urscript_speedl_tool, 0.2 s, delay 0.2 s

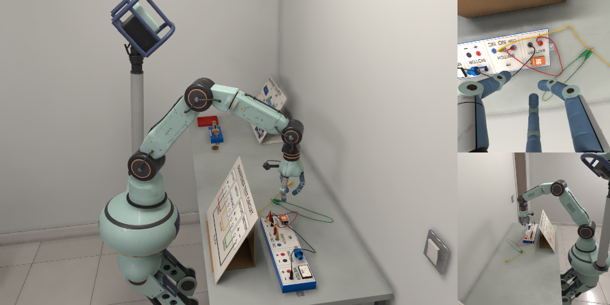R 194 868 1303, -1 100 2, 52 -1 86, 40, tips 0 -50 147, 15 8 146, -15 9 146. Base. Camera 1054, -2 47 88, 100 4 0

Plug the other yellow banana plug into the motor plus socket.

speedl(in_tool([0.034, 0.071, -0.015, 0.01, 0.00, 0.70]), a=5)
rq_move(183)
set_thumb([0.000, 0.000, 0.000])
set_index([0.000, 0.000, 0.000])
set_middle([0.000, 0.000, 0.000])
set_base([0.000, 0.000, 0.00])
